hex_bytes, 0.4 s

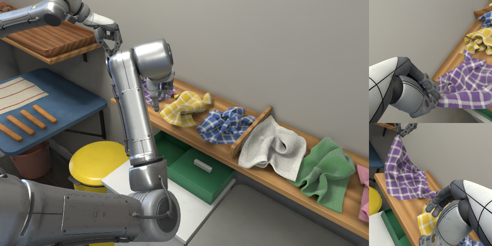R -47 466 726, 1 100 9, 13 -9 99, 45, tips 14 20 134, 25 81 135, 7 81 135, -11 43 71. L -229 428 966, 12 99 6, -90 13 -42, 0, tips 18 -47 133, 26 -57 135, 6 -55 134, -11 -46 61. Base. Camera 1637, 4 60 80, 100 -7 0

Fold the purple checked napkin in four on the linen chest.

8008008008008008009238008008008008008008008008008008008007347C478A800800800FFF800800800800800800800800800800800800800800800
